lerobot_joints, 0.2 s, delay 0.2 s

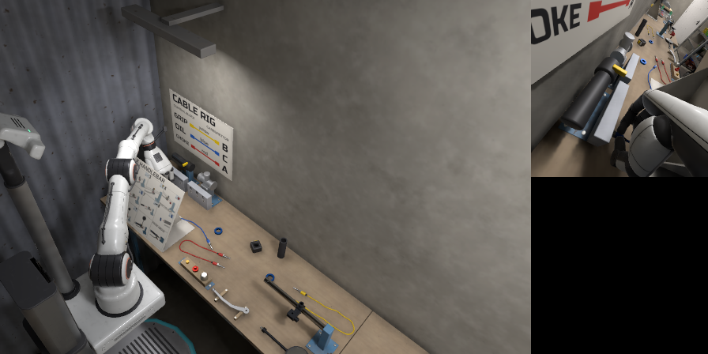R joints -46 57 51 -53 108 111, 593 441 41, 9 20 -98, -7 -98 -20, 0, tips 23 54 154, 26 79 156, 9 64 89, -14 61 79, -32 59 72. Torso joints 528. Base. Camera -223 -851 1439, 58 46 -68, 67 -74 8
{"j1.pos": -46.3, "j2.pos": 57.4, "j3.pos": 51.2, "j4.pos": -53.4, "j5.pos": 108.5, "j6.pos": 110.8, "grip.pos": 0, "thumb_x.pos": 22.6, "thumb_y.pos": 53.7, "thumb_z.pos": 153.8, "index_x.pos": 26.0, "index_y.pos": 79.0, "index_z.pos": 156.3, "middle_x.pos": 9.4, "middle_y.pos": 64.1, "middle_z.pos": 88.7, "ring_x.pos": -14.4, "ring_y.pos": 60.9, "ring_z.pos": 79.4, "little_x.pos": -31.6, "little_y.pos": 59.5, "little_z.pos": 72.1, "t1.pos": 527.7, "forward.pos": 0.0, "left.pos": 0.0, "turn_left.pos": 0.0}

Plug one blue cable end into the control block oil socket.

{"j1.pos": -45.4, "j2.pos": 60.1, "j3.pos": 46.2, "j4.pos": -54.9, "j5.pos": 110.8, "j6.pos": 108.0, "grip.pos": 0, "thumb_x.pos": 26.6, "thumb_y.pos": 71.7, "thumb_z.pos": 143.7, "index_x.pos": 29.9, "index_y.pos": 60.1, "index_z.pos": 145.3, "middle_x.pos": 9.4, "middle_y.pos": 64.1, "middle_z.pos": 88.6, "ring_x.pos": -14.6, "ring_y.pos": 61.1, "ring_z.pos": 79.2, "little_x.pos": -31.0, "little_y.pos": 59.5, "little_z.pos": 72.0, "t1.pos": 527.6, "forward.pos": 0.3, "left.pos": 0.2, "turn_left.pos": 0.0}
